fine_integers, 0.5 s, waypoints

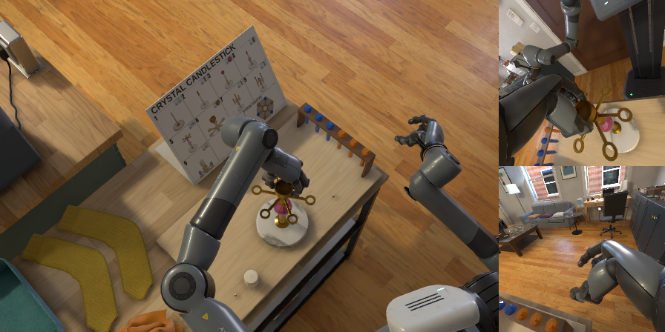R 537 -424 1015, 67 18 -72, 26 -97 0, 29, tips 17 15 124, 26 78 125, 6 43 74, -13 41 66. L 538 -36 1065, 1 -1 -100, 69 72 0, 40, tips 16 -17 124, 26 -74 125, 6 -74 125, -14 -43 56. Camera 68 270 2229, 43 -20 -88, -48 -88 -4
53723,-42441,101533,-28035,-3715,-11346,2889,1669,1515,12363,2633,7772,12520,560,4336,7429,-1314,4053,6643,53763,-3556,106476,11625,29050,-26,4008,1647,-1726,12364,2598,-7396,12499,560,-7373,12502,-1359,-4315,5626

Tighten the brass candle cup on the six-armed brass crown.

53691,-42419,101573,-28027,-3722,-11353,2910,1636,1546,12362,2587,7781,12516,560,4377,7401,-1336,4066,6591,53857,-3557,106711,5019,31008,-13,4719,1687,-1394,12386,2606,-7684,12513,560,-7793,12526,-1348,-4319,5618
